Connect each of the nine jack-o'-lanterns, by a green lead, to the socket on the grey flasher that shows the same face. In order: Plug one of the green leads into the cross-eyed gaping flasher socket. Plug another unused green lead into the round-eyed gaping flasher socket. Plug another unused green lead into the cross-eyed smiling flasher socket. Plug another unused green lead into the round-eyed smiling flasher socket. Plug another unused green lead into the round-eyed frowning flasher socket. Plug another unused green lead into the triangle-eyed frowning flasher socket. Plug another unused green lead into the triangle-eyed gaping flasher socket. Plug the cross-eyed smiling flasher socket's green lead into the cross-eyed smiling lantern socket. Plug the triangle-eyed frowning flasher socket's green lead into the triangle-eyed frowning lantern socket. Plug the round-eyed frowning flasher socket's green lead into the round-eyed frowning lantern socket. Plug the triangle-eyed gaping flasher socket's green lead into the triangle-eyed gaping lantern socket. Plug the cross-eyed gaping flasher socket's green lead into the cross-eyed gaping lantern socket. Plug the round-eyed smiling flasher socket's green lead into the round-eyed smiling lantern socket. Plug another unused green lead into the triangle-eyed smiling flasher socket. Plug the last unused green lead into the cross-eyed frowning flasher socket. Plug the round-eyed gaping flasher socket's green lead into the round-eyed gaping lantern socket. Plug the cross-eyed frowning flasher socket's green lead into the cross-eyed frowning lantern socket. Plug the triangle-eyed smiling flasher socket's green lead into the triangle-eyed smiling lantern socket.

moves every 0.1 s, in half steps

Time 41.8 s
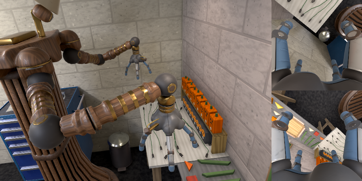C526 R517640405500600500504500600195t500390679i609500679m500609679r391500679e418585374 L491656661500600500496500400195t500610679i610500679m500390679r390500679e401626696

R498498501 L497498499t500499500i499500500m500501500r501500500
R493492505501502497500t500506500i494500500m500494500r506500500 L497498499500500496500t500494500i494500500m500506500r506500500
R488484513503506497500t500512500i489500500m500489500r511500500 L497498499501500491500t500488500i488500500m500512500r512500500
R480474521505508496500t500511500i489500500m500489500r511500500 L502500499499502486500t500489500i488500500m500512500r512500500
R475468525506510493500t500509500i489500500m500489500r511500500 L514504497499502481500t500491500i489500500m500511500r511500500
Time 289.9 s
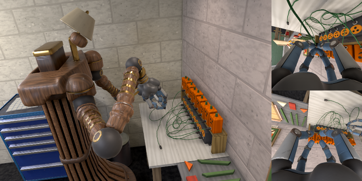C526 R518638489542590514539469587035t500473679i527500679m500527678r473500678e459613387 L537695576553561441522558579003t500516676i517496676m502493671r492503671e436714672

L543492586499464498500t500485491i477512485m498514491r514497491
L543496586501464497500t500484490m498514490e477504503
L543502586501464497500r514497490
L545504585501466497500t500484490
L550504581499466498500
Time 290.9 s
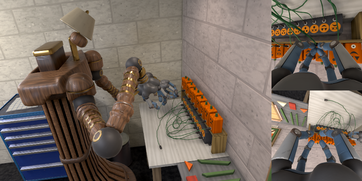C526 R518638489542590513539469587035t500473679i527500679m500527678r473500678e460613387 L570696617580559486471558576003t500516676i517497676m503494671r492503671e438715669

L562498510501478497500e555484493
L551498503501484497500e547484494
L539498500501490497500e535488495
L527498498e525490497
L513498499t500487492i480513487m497510493r510497493e513494499
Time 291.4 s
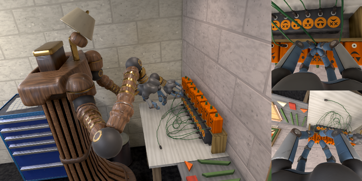C526 R518638489542590513539469587035t500473679i527500679m500527678r473500678e459613387 L582696618581558495464558573002t500516676i517497677m503494671r492503671e449711668

Lt500490495i485513491m497506497r506497497e504498500
Lt500490494r506497496
Lt500487492
Lt500493496i492509495m498499500r499497500
hold
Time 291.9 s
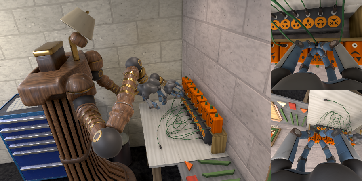C526 R518638489542590513539469587035t500473679i527500679m500527678r473500678e459613387 L582696618582558494464558573005t500517677i518497677m502492672r490503673e449711668

Li491509495r500497500
hold
L500498500
L508498499500496504500
L519494499499492509500
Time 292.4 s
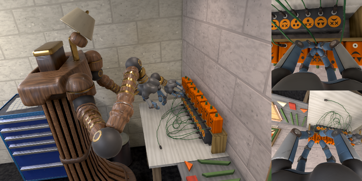C526 R518638489542590513539469587035t500473679i527500679m500527678r473500678e459613387 L583696618580560496461557572006t500517677i519498677m502491673r489502673e451710668

R498498501 L519494499
L513498499
L508498503501500502500
L508498503
L510498503t500492496i489508494m498503498r503498498
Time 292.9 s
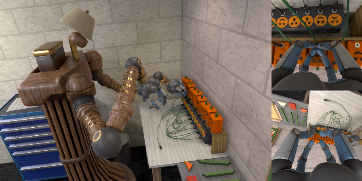C526 R518638489542590513539469587035t500473679i527500679m500527678r473500678e459613387 L587695618578562497458556572006t500517677i519498677m502491673r489502673e457706668

L514500503499500498500t499490495i486509492m498506497r506498497
L520502503t499489494i483509490m498509495r509498495
L522504502t499487492i480509488m498511493r511498493
L516504502t499485490i478509486m498513491r513498491
Lt500484491i474502484m498514490r515497490
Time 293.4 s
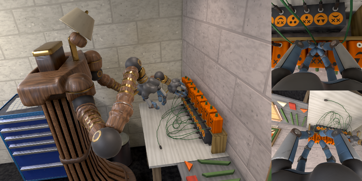C526 R518638489542590513539469587035t500473679i527500679m500527678r473500678e460613388 L589695618578562497458556571002t500516676i518497676m503494671r492503671e459705668

Lr514497490
Lm497513491
Lt500485491i475503484
L505498502
L498496501
L496496500
L491496499
hold
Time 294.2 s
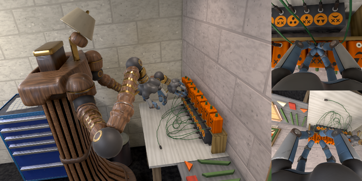C526 R518638489542590513539469587035t500473679i527500679m500527678r473500678e460613387 L589695618579562497458556571002t500516676i517496676m503494671r492503671e458706668

hold
hold
L498498501t500491495i485503492m498508495r508498495
L500500500t500498499i497501499m500502499r502500499
Lt500501500i501500500m500499500r499500500
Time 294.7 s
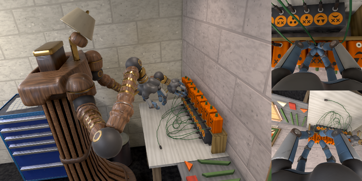C526 R518638489542590513539469587035t500473679i527500679m500527678r473500678e459613387 L589695618579561497459557571003t500516676i518496677m503494671r491503672e458706668

L498498501t500502500m500498500r499500500
L496496501t500502500i501501499m500498500r498500500
L492492501t500502500i502501499m500497500r498500500
L486484501t500506500i505502500m499490502r492499502
L478474500t500507501i507503501m498487505r489498504
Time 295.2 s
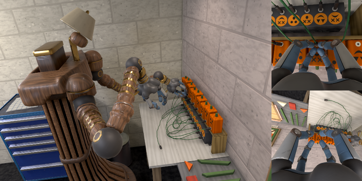C526 R518638489542590513539469587035t500473679i527500679m500527678r473500678e459613387 L587694618579561497459557571012t500521677i522496677m503489672r487503673e457706668

L467468492500502500500t500506502i506503502m498487506r488497505e503490512
L452468483500506500500i503502502m498490505r491498505
L437478467500516500500m499494503r494499503
L428490454499526503500m499496501
L427504441499530503500i500501500r498499500
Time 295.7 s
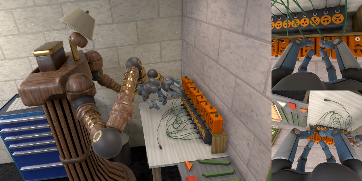C526 R518638489542590513539469587035t500473679i527500679m500527678r473500678e459613387 L573687610578561488467556576033t500527679i527499679m500474678r474501679e453707670

L430516433501530502500e466520496
L437522428501532502500e470520495
L442524424499532503500e474520489
L447528420499532503500e480518487
L448528419499532503500e485516489
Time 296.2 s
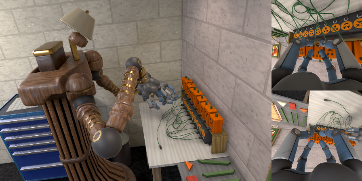C526 R518638489542590513539469587035t500473679i527500679m500527678r473500678e459613387 L556693589571562466490556582034t500527679i527500679m500473678r473500678e445713667

L451530421499532503500
L452530422499532503500
L451530421498532501500
L451530421498532501500
L453528420501532502500
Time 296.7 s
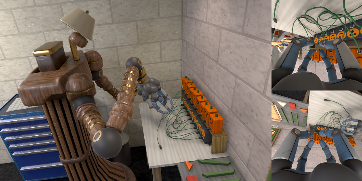C526 R518638489542590513539469587035t500473679i527500679m500527678r473500678e459613387 L542702566557563447514556581034t500527679i527500679m500473678r473500678e442717663

L453528420501532502500
L453530420499532503500
L452530422499530503500t500501500
L452528422500530500500
L454528422500532500500
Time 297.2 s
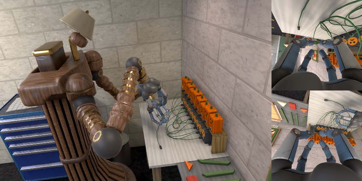C526 R518638489542590513539469587035t500473679i527500679m500527678r473500678e460613387 L529710542538564433537556574034t500527679i527500679m500473678r473500678e445718659

L457532420499532503500
L463534422499530503500
L470536430500526500500
L478536440500524500500
L487534451500520500500
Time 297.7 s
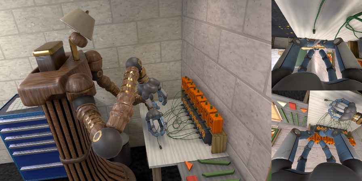C526 R518638488542590513539469587035t500473679i527500679m500527678r473500678e460613387 L519721521518565426555556562035t500528679i527500679m500473678r473500678e454717653

L495530461500516500500
L498524473500510500500
L500516483
L500508494
hold
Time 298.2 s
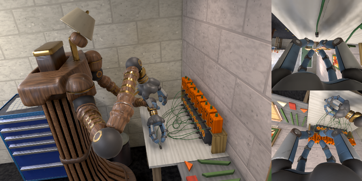C526 R518638489542590513539469587035t500473679i527500679m500527678r473500678e460613388 L519727513512565425560556557035t500528679i527500679m500473678r473500678e458716650

hold
hold
hold
L500512496
L501524491500496500500
L499530492500494500500
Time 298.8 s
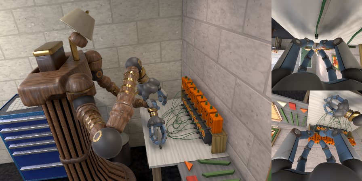C526 R518638489542590513539469587035t500473679i527500679m500527678r473500678e460613387 L519730512512565425559556558035t500528679i527500679m500473678r473500678e457718648

L498530494
L499526498500498500500
L501520502t500497500i497500500m500502500r502500500
L499514503t500492500i492500500m500507500r507500500
L496510501i494500500m500506500r506500500
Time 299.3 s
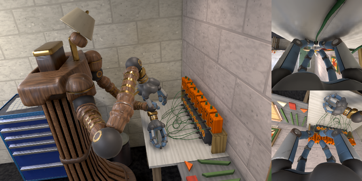C526 R518638489542590513539469587035t500473679i527500679m500527678r473500678e460613388 L520736512514565425558556559027t500522678i524499678m500475679r475500679e454720647

L496508501t500495498i489501495m500512495r512500495
L497506499t500489493i480502488m500521488r521500488
L497504499500500500500t500485490i473503482m500526483r526500483
Lt500487492i476505485m500518488r518500488
Lt500492496i484508491m498508496r507498496
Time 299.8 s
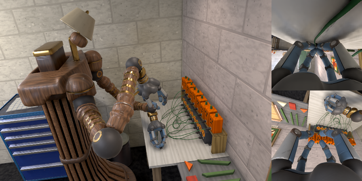C526 R518638488542590513539469587035t500473679i527500679m500527678r473500678e460613387 L520737511514565425558556559004t500515675i516495675m502492671r492502671e453720647

Lt500493496i486508492m498506497r506498497
hold
Li485509492
L498498501
L498486501
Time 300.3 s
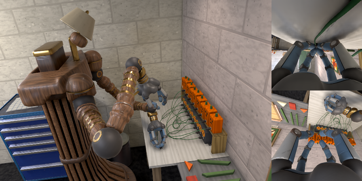C526 R518638489542590513539469587035t500473679i527500679m500527678r473500678e460613387 L519737511514565425558556559005t500516675i517495676m502491672r491502672e453720647

L497472503500498500500t500497499i492509496m498500500r500498500
L498454505499494498500t500496498
L500440511497490499500
L504428526498486501500i491508495
L509422544497482499500
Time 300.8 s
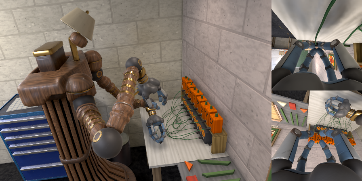C526 R518638488542590513539469587035t500473679i527500679m500527678r473500678e460613387 L520724514520564426553557563008t500518676i517497677m501490673r490502673e455719648

L512428562499480498500t500493497i490509495m499503499r503498499
L515438576499480498500t500491496i487509493m499506497r506498497
L520448587497480499500t500489494i484509491m499509495r509498495
L519456591497480499500t500487492i481509488m499511493r511498493
L519460591500478500500t500486491i478509486m498513491r513498491
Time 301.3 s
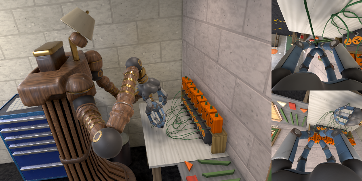C526 R518638489542590514539469587035t500473679i527500679m500527678r473500678e460613387 L525707535535563430541557571005t500517677i517497677m502492672r492502672e449718656

L520462593500478500500t500484490i476509484m498514490r515498490
L522462592499480498500i476510484r514497490
L522462592499480498500
L520462593500478500500e480486536
L521464595500478500500e480484536
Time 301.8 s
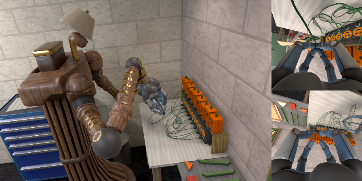C526 R518638489542590514539469587035t500473679i527500679m500527678r473500678e459613387 L532697561549562439525557578004t500516676i517496677m503493671r493503671e441716665

L521468595499480498500e478488530
L521472595499478498500e474492527
L522478597499478498500t500486491i479511487m497510493r511497493
L523484596499478498500t500487492i481511488m497509494r509497494
L522492597501478497500t500492495i488511493m497502498r502497498
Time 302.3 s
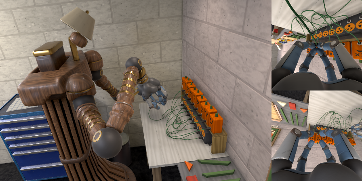C526 R518638489542590514539469587035t500473679i527500679m500527678r473500678e459613387 L539690588561561449510558581004t500516676i517497677m502493671r493503671e433714672

L522498599501478497500t500493496i491510495m498500500r500497500
L522504599499480498500i492510496m498499501r499497501
L522508599500480500500t500493496r500497500
L522510597500478500500
L523510596501476497500
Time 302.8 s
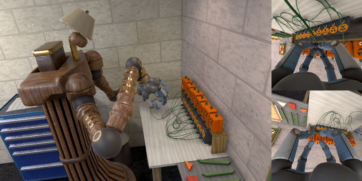C526 R518638489542590513539469587035t500473679i527500679m500527678r473500678e459613387 L546691616571560462494558581007t500517676i518497678m502490673r490502673e422716674

L523510596501478497500t500492496i489509494m498503498r503498498e476500505
L523510596501478497500e480496510
L528510597501478497500t500493496i491509495m499501499r502498499e490498506
L533510594502478499500t499491495i488509493m499504498r505498498e500496506
L548508582500478500500t499492496i489509494m499503499r503498499e517488510
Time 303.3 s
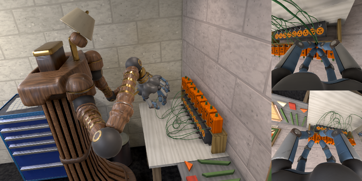C526 R518638489542590513539469587035t500473679i527500679m500527678r473500678e460613387 L554695644578559478478558579007t500517677i518497677m501490673r490502673e418715676

L562506570501478497500t499490495i486509492m499506497r506498497e533484513
L568504551501480497500t499489494i483510490m498508495r508498495e543484511
L568500531501482497500t499487492i480510488m498511493r511498493e551484508
L562498514501484497500t499485491i478510486m498513491r513498491e551484503
L552498505501488497500t499483489i476510483m498514489r515498489
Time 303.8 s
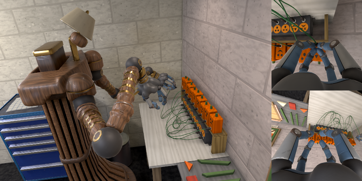C526 R518638489542590513539469587035t500473679i527500679m500527678r473500678e460613387 L573696657581558492466558574004t500516676i517497677m503493672r492503672e429710679

L539498501t499483489i476510484r514497490
L528498500t499484490m497513491
L514498499t499487492i479511487m497510494r510497493
Lt499491495i485511491m497505497r505497497
Lt499493496i488511493m497502499r502497499
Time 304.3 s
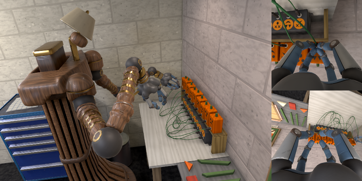C526 R518638489542590513539469587035t500473679i527500679m500527678r473500678e459613387 L580696657582558494464558573004t500516676i517497677m503493671r492503671e434708679

Lt499494497i492509496m497498501r499497501
Lt499493496
Lt499493496
Lt499493496i491509495r501498499
hold
hold
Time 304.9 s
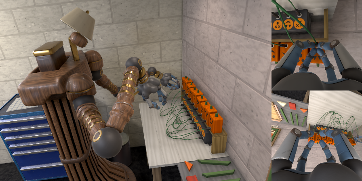C526 R518638489542590513539469587035t500473679i527500679m500527678r473500678e459613387 L580696657582557494464558573008t500517677i518497678m501490673r490501673e434708679

hold
L497498499
L496498500
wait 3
L509498496500490506500
L517494495500484511500
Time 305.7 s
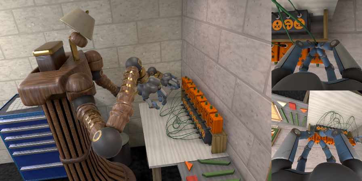C526 R518638489542590513539469587035t500473679i527500679m500527678r473500678e459613387 L580696657581559497461557572008t500517677i518498678m501490673r490501673e436708679

L518494497500488506500t499492495i489509494m499503498r503499498
L513496499t499490494i486509492m499506496r506499496
L509498501t499493496i491509495m499502499r502499499
L509498501t499493496
L512498502t499493496r501498500
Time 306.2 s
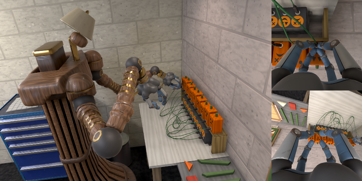C526 R518638489542590513539469587035t500473679i527500679m500527678r473500678e459613387 L584695657579561501456556570007t500517676i518498678m502490673r490502673e442705680

L514498503t499491495i488509493m498504498r504498498
L519502503t499490494i484508491m498507496r507498496
L522504502t499488493i481508489m498510494r510498494
L520504501t499486492i478508487m498512492r512498492
Lt500486492i475502485m498513491r514498491
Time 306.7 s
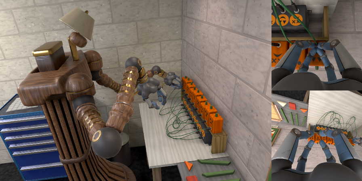C526 R518638489542590513539469587035t500473679i527500679m500527678r473500678e460613388 L587695657578562501455556570004t500516676i518498677m503492672r492503672e444703680

L512502502t500485491i474502483m497514490r514497490
hold
Lm497513491
L507498501
L502496499
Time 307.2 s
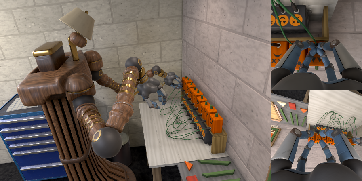C526 R518638489542590513539469587035t500473679i527500679m500527678r473500678e460613388 L587696657578562501455556570003t500516675i518497676m503493671r493503671e444703680

L497496499
L492496497
L492496497
hold
hold
